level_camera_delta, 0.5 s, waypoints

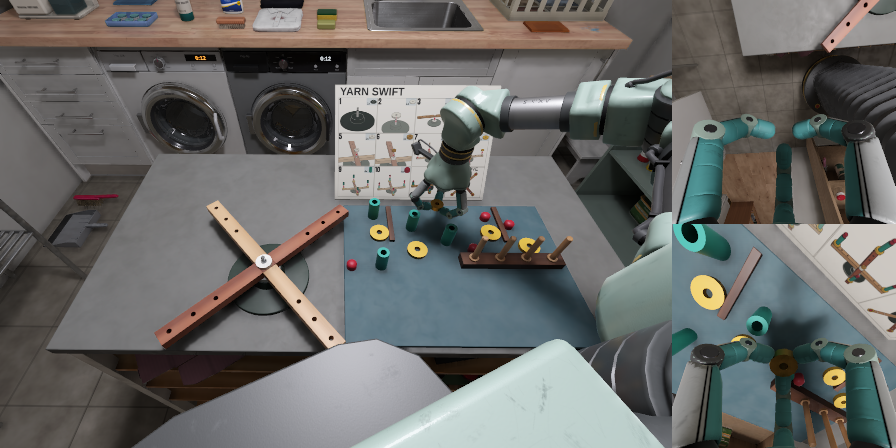R 230 544 503, 0 100 0, 99 0 13, 24, tips 0 -20 132, 17 10 131, -18 9 132. L -435 333 122, 0 100 0, 91 0 42, 22, tips 0 19 133, 17 -10 133, -16 -10 133. Base. Head -24 50. Camera 628, 0 77 64, 100 0 0

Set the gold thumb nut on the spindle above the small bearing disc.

R286472425499423500485t500505496i491496495m509495495 L499500500500500500501t500501500i500500500m500499500 B500500500
